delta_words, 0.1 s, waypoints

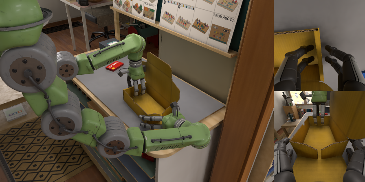R 76 677 820, -49 28 83, 86 0 51, 126, tips 18 -85 140, 18 85 139, -18 85 140, -18 -85 140. L -19 677 991, 0 100 1, -39 -1 92, 29, tips 19 23 146, 18 -22 146, -18 -22 146, -18 23 146. Base. Camera 718, -1 56 83, 100 2 0

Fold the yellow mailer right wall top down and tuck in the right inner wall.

R right 1 near 2t500499500i500500500m500500500r500499499 L left 2 up 16 near 2 cw 1 open 1t500500500i500499500m500501500r500500500 B500500500
